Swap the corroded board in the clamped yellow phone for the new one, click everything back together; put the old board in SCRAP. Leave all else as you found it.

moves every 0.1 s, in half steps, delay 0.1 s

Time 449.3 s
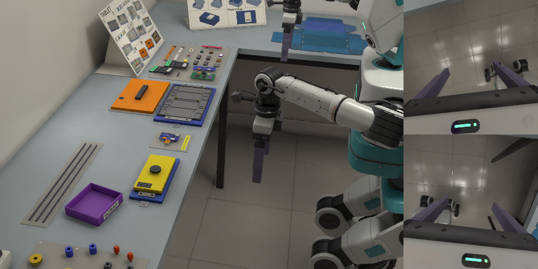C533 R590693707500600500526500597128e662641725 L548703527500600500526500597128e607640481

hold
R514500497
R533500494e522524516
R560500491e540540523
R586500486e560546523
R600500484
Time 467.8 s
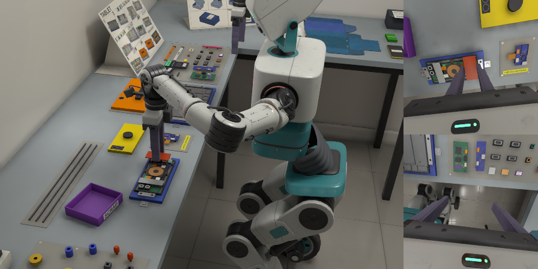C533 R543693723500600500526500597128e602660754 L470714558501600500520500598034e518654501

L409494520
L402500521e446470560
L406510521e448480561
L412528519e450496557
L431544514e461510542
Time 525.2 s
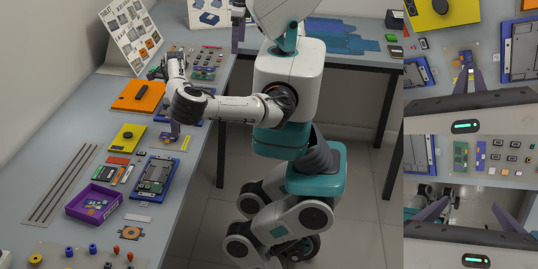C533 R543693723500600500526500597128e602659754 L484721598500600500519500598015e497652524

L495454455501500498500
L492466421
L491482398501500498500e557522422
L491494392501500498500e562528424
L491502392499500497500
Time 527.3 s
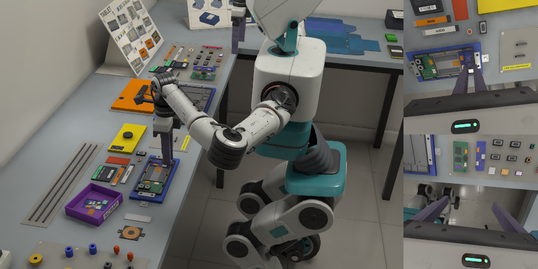C533 R543693723500600500526500597128e602659754 L480721558501600501519499598015e521666496

L500504500
hold
hold
L500504500502500496510
L500504500502500496504
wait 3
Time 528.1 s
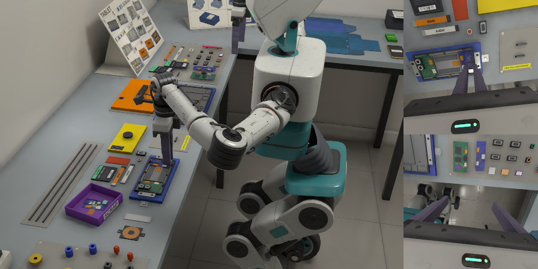C533 R543693723500600500526500597128e602659754 L480721558502600501519499598018e521666496

hold
L501498498
L501488498
L490476502
L472466510
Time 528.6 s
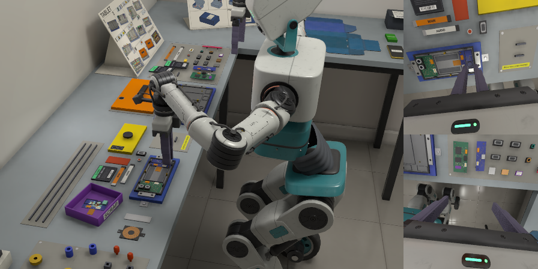C533 R543693723500600500526500597128e602659754 L480719558503600502518498598019e520666496

L447470517499502502500
L423484524498502504500e452466543
L413502526
L417520526498502504500
L438534519
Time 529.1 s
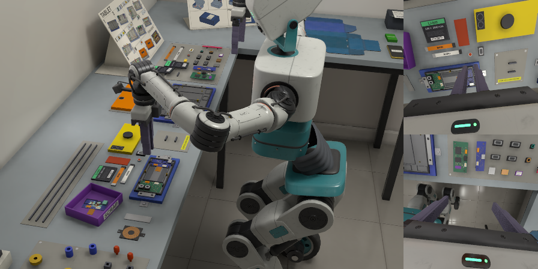C533 R543693723500600500526500597128e602659754 L463715563502600501519499598019e511660505

L466536509
L486528503
L496514500
L500504500499500502500
hold
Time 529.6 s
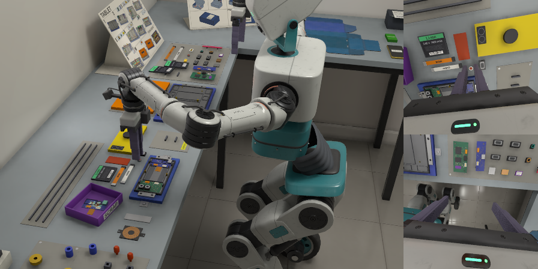C533 R543693723500600500526500597128e602659754 L456722565501600500520500598019e506661509

hold
L500506500
L500514500
L500518500
L500516500
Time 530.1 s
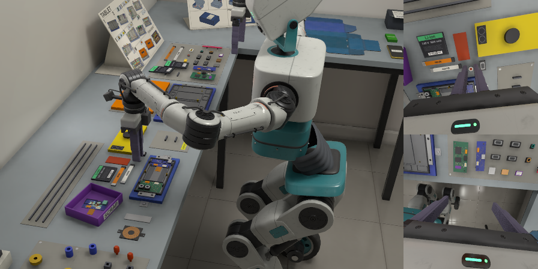C533 R543693723500600500526500597128e602659754 L456724565500600500520500598019e506661509

L502510501
hold
L500500500
hold
L500500500500500500492
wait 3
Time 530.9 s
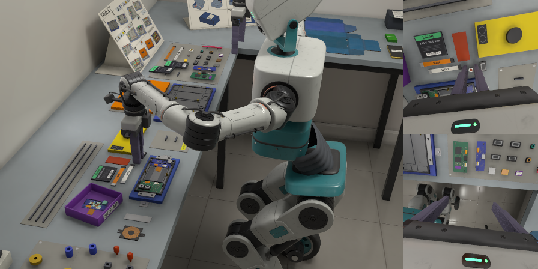C533 R543693723500600500526500597128e602659754 L456726565500600500520500598019e506662509

hold
hold
L500498500
L500494500
L500484500
L505466498
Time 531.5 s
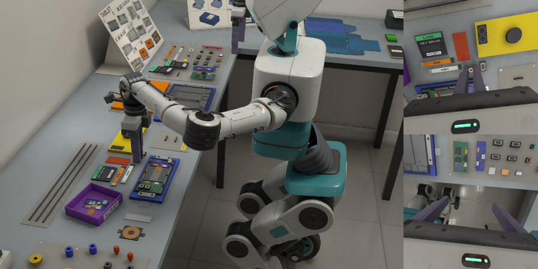C533 R543693723500600500526500597128e602659754 L456725565500600500520500598012e506662509

L515450495e511482494
L540450487e526484480
L564460477
L578484470
L579506473
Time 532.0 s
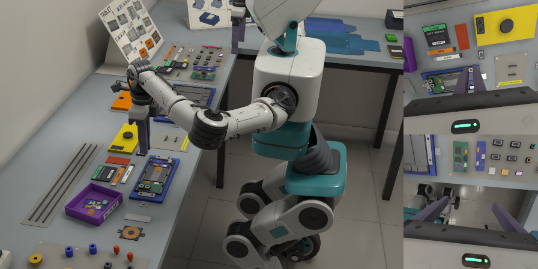C533 R543693723500600500526500597128e602659754 L466713562499600500520500598012e514661502

L558522481
L530526491
L512520497
hold
hold
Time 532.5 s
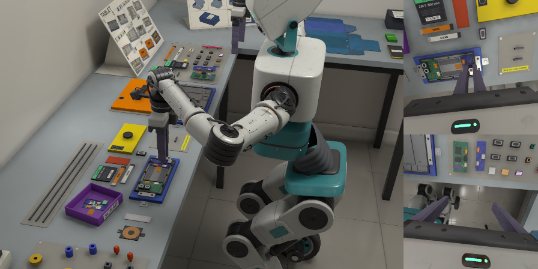C533 R543693723500600500526500597128e602659754 L477718558500600500520500598012e519665497

hold
L498506499
L498514499
L500516500
L500514500
L500508500
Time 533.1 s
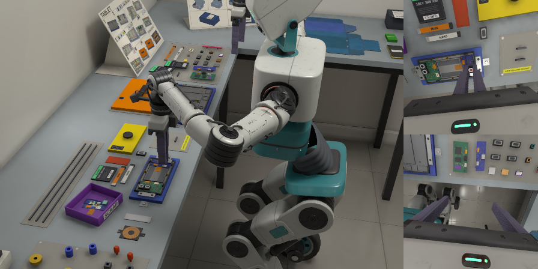C533 R543693723500600500526500597128e602659754 L477721558500600500520500598012e519665497

hold
hold
L500502500500500500507
hold
hold
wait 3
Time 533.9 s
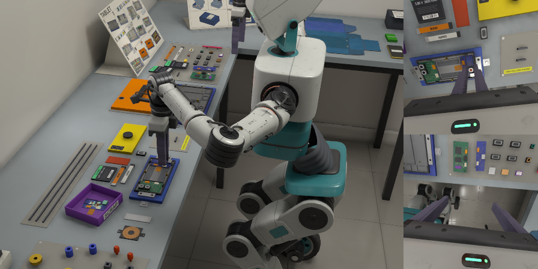C533 R543693723500600500526500597128e602659754 L477721558500600500520500598019e520666497

L500496500
L500482500
L500476500
hold
hold
L500500500
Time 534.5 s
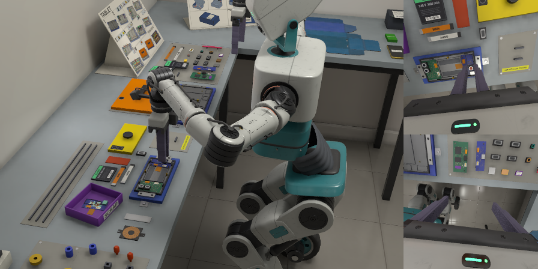C533 R543693723500600500526500597128e602659754 L477718558500600500520500598019e519665497

hold
L493494506500500500503
L483484515
L466480529e469470528
L446484546
L433500556
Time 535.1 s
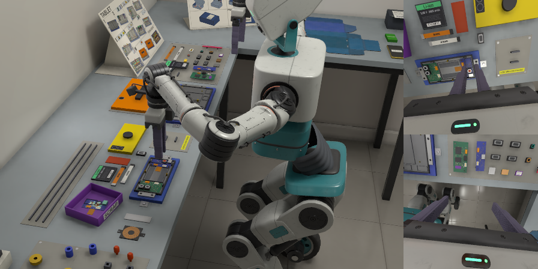C533 R543693723500600500526500597128e602659754 L473715561500600500520500598022e515661501

L432518558
L446530545
L469536526
L487530510
hold
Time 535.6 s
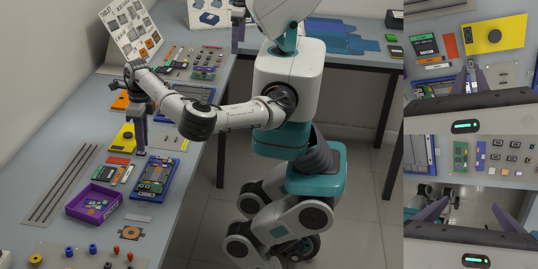C533 R543693723500600500526500597128e602659754 L459721574501600500520500598022e502659514

L500504500
hold
L501500498500498500500
hold
hold
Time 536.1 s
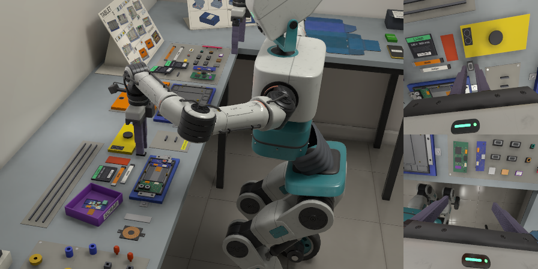C533 R543693723500600500526500597128e602659754 L458722574500600500520500598022e503659513

hold
L499506502
L499514502
L500518500
L500518500
hold
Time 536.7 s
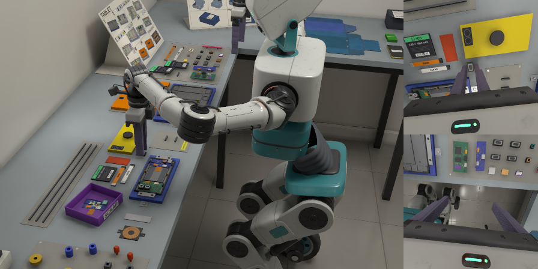C533 R543693723500600500526500597128e602659754 L458724574500600500519500598022e502660513

L500504500
hold
hold
L500500500500500500490
hold
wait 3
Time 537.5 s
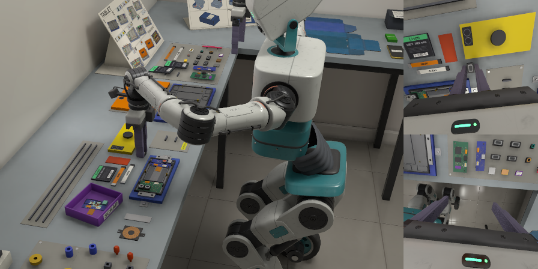C533 R543693723500600500526500597128e602659754 L458725574500600500519500598017e502660513

hold
L500496500
L500490500
L503474499
L505456493e507480499
L517450479
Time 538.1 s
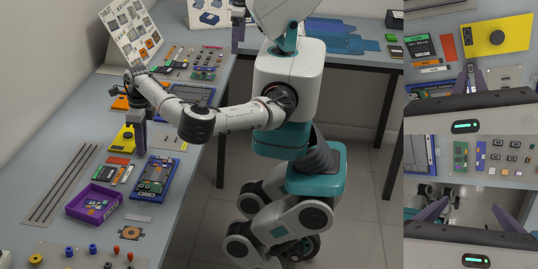C533 R543693723500600500526500597128e602659754 L459722574500600500519500598017e503658513

L536454461
L550474448
L555498441
L547516450
L530528471
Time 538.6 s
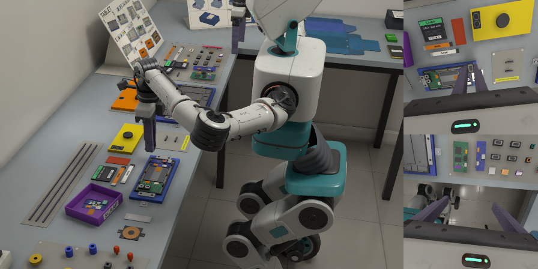C533 R543693723500600500526500597128e602659754 L468714563499600500519500598017e512660503

L512526488
hold
L500502500
hold
hold
L500506500
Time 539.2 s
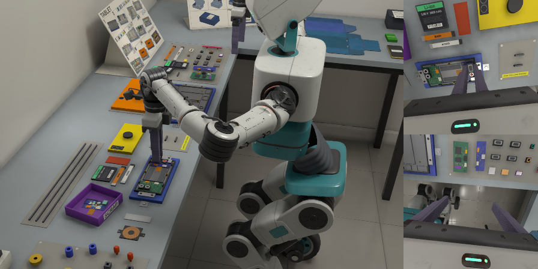C533 R543693723500600500526500597128e602659754 L472719559500600500519500598017e516663500

L500510500500502500500
L501514498
L501512498
L500508500
hold
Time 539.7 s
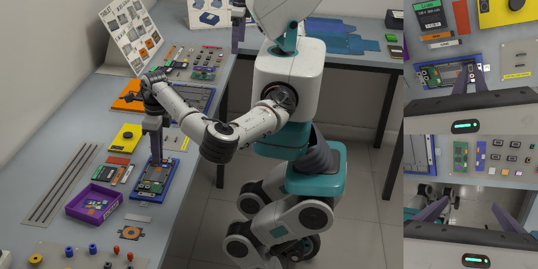C533 R543693723500600500526500597128e602659754 L472721559500600500520500598017e517664499

hold
L500504500500500500510
L500504500500500500506
hold
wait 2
L500502500
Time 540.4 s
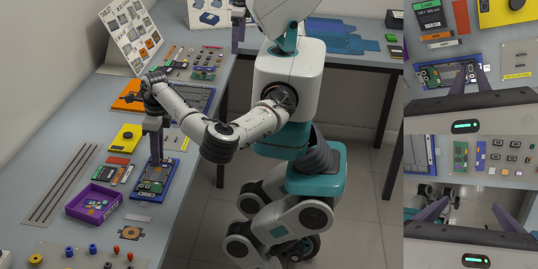C533 R543693723500600500526500597128e602659754 L472721559500600500520500598026e517664499

L500494500
L500480500
L500476500
L500488500
hold
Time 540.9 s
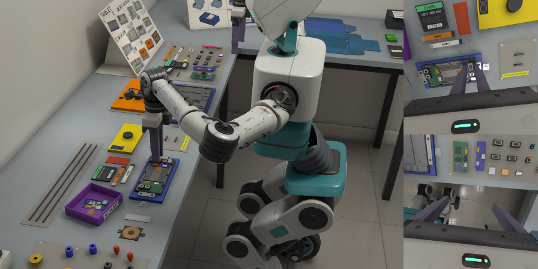C533 R543693723500600500526500597128e602659754 L472718559500600500520500598023e516663500

L500500500
hold
hold
L488490497500500500540
L473480493500500500540
L450482485500500500540e486486513
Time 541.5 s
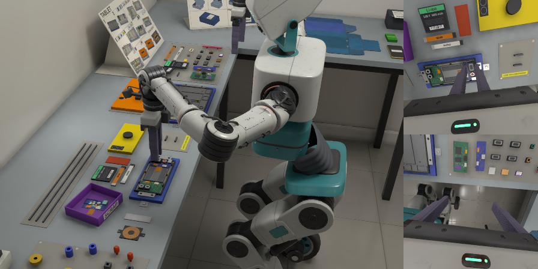C533 R543693723500600500526500597128e602659754 L471716558500600500520500598024e516663500

L430488477500500500540e478482521
L416494473500500500521
L411498473
L410502473
L410506473
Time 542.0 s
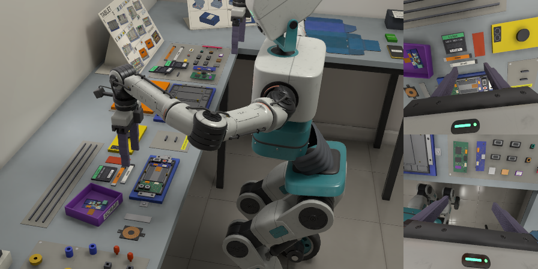C533 R543693723500600500526500597128e602659754 L450714552501600500520499598076e509660506

L418518474
L431530477
L456534486
L481532494e492504508
L494520500
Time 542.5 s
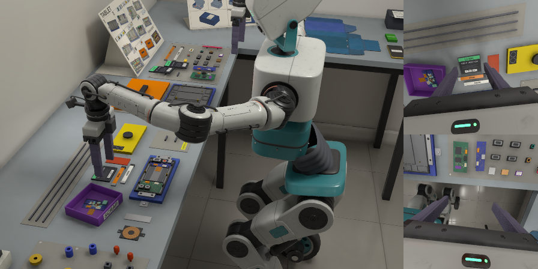C533 R543693723500600500526500597128e602659754 L433720547501600500520500598076e500661516

L497506501
hold
hold
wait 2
L500506500
L500512500
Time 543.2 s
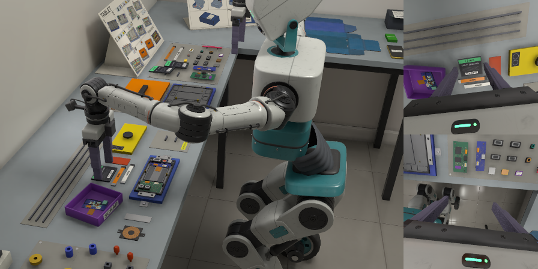C533 R543693723500600500526500597128e602659754 L432722547500600500520500598076e500661516

L501516498
L501516498
L500510500
hold
hold
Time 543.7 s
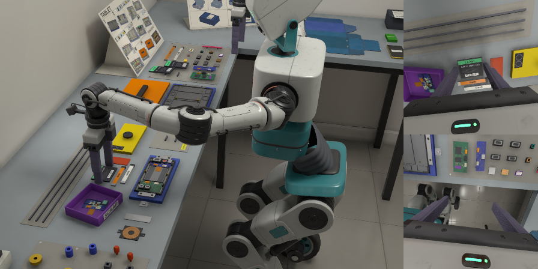C533 R543693723500600500526500597128e602659754 L433725547500600500520500598076e500662515

L500500500500500500487
hold
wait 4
L500498500
L500492500
L502482501
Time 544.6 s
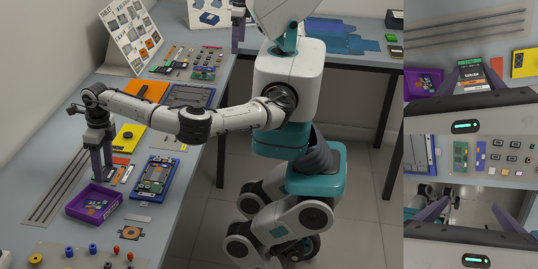C533 R543693723500600500526500597128e602659754 L433725547500600500520500598069e500662515

L511464500
L525448498
L557450494
L588464492
L606482491e566508437
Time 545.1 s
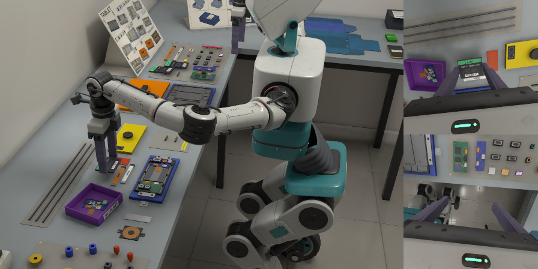C533 R543693723500600500526500597128e602659754 L439715546500600500520500598069e504660511

L611494488
L609506490
L602516491
L572526494
L540530497
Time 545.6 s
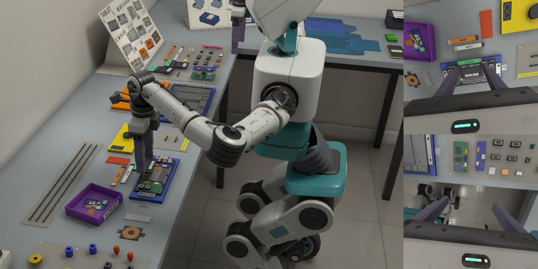C533 R543693723500600500526500597128e602659754 L467714543499600500520500598069e522666495

L517522501
L506508500
hold
hold
L498504499
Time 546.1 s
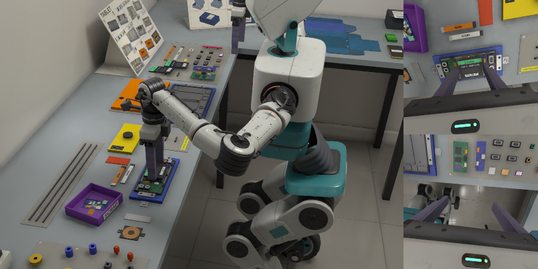C533 R543693723500600500526500597128e602659754 L472719543500600500520500598069e526669493

L498510499
L500518500
L500520500
L500510500
L500504500500500500500
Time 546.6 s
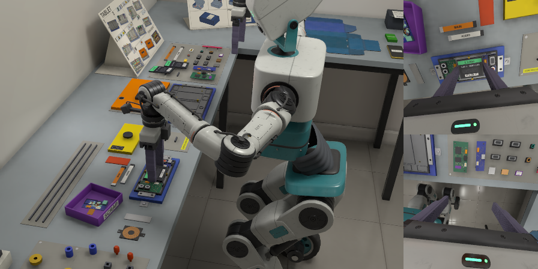C533 R543693723500600500526500597128e602659754 L472721543500600500520500598069e526669493

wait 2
L500504500500500500510
L500504500500500500503
L500502500
L500490500
L500478500
L500480500
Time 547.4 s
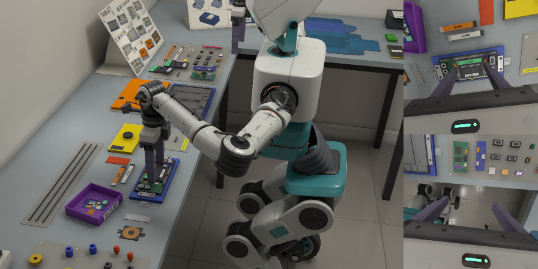C533 R543693723500600500526500597128e602659754 L472720543500600500520500598079e526669493

hold
hold
hold
hold
hold
L485488494500500500460
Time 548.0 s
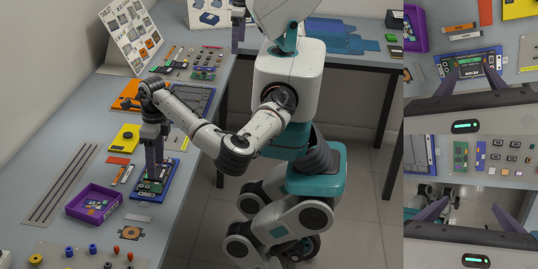C533 R543693723500600500526500597128e602659754 L472718543500600500520500598072e526669493

L472478490500502500460
L471482492500514500466
L477492492500526500500
L483498493500532500500
L484500496499534502500e497492503
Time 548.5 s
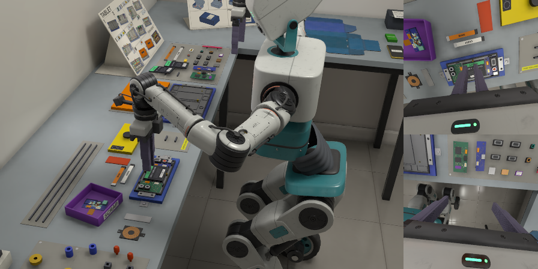C533 R543693723500600500526500597128e602659754 L466714541501600500533500595017e522667495

L486498496499536502500e497492503
L485498494500536500500e494494504
L485500494500536500500
L483500495500536500500
L481498494500536500500
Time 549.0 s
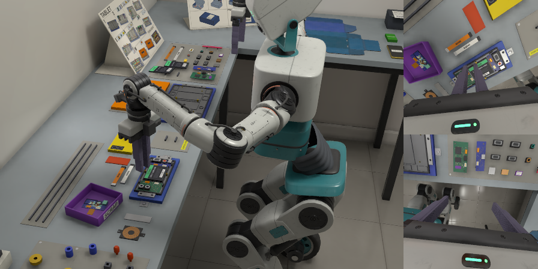C533 R543693723500600500526500597128e602659754 L462714539500600500562500578017e521665496

L479500493500536500500
L478500491499536502500
L476500490499536502500
L475500492500536500500
L477500492500536500500
